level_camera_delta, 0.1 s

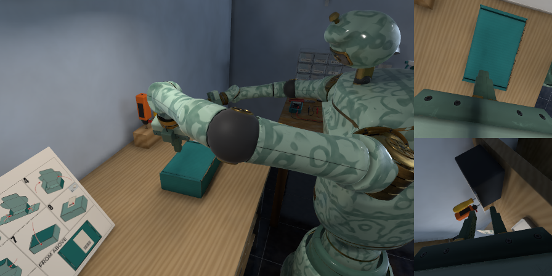R -47 493 1160, -89 24 -39, 31 94 -12, 30. L -97 421 682, 6 94 33, 95 4 -30, 0. Base. Camera 576, -1 49 87, 100 1 0

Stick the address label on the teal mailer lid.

R485505493500500500500 L500500500500500500501 B500500500
